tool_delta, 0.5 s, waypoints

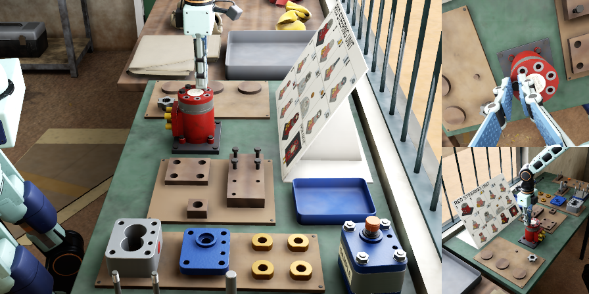R -57 559 1186, -1 100 0, -7 0 -100, 12. Base. Camera 1527, -1 53 85, 100 2 0

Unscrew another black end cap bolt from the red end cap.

R497494499500501366495 B500500500
